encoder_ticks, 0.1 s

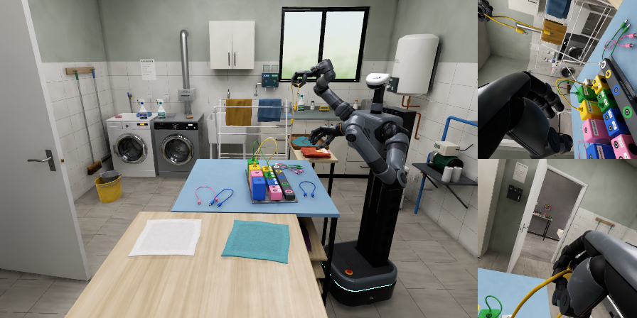R joints 124 88 -71 125 77 -98 97, 501 -196 571, 49 5 -87, 74 -54 39, 0, tips 15 42 106, 24 46 107, 6 45 64, -14 42 56. L joints 27 44 15 107 -92 84 110, 534 204 320, 63 -20 -75, -1 97 -26, 36, tips 17 -20 123, 26 -73 125, 6 -73 124, -15 -73 121. Torso joints 704. Base. Camera 1216 1452 736, -20 -92 -34, -98 22 0
3458,3045,1244,3472,2921,930,3150,0,15,42,106,24,46,107,6,45,64,-14,42,56,2352,2544,2216,3270,1004,3002,3298,36,17,-20,123,26,-73,125,6,-73,124,-15,-73,121,704,0,0,2048

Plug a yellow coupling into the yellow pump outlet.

3459,3046,1245,3473,2922,929,3150,0,19,53,99,23,35,98,6,45,64,-13,42,57,2351,2544,2218,3272,1004,3002,3299,36,16,-21,123,26,-73,125,6,-73,124,-15,-73,121,704,-2,0,2040
